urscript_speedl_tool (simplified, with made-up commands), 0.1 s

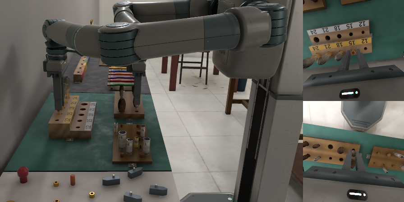R -34 453 1233, 0 100 0, 9 0 -100, 14. L -302 430 1089, 0 100 0, 9 0 -100, 27. Base. Camera 522, 2 34 94, 100 -5 0

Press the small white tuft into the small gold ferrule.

right: speedl(in_tool([-0.128, -0.010, -0.160, 0.00, 0.00, 0.00]), a=5)
right: rq_move(254)
left: speedl(in_tool([0.153, 0.098, -0.042, 0.00, 0.00, 0.00]), a=5)
left: rq_move(201)
set_base([0.000, 0.000, 0.00])
